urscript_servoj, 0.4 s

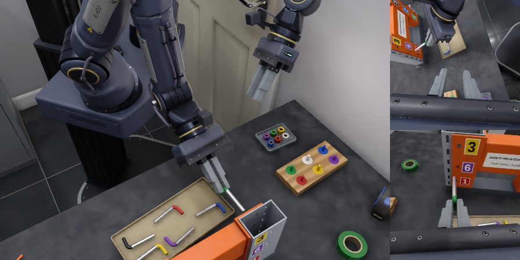R joints -15 34 -28 140 32 -51 164, 427 -338 126, 66 -47 -58, -52 -85 11, 7. L joints -30 47 -1 81 25 58 44, 444 -142 228, -22 -58 -78, -50 76 -42, 29. Torso joints 536. Camera 520 -758 792, -22 62 -75, 94 33 -1
servoj([-0.2642, 0.5936, -0.4952, 2.4490, 0.5553, -0.8959, 2.8640]) # right
rq_move(239) # right
servoj([-0.5207, 0.8243, -0.0173, 1.4129, 0.4391, 1.0080, 0.7609]) # left
rq_move(188) # left
set_torso([0.536])

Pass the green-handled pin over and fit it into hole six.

servoj([-0.1388, 0.7165, -0.3396, 2.4414, 0.5871, -1.1769, 3.0164]) # right
rq_move(255) # right
servoj([-0.5211, 0.8230, -0.0171, 1.4129, 0.4392, 1.0099, 0.7619]) # left
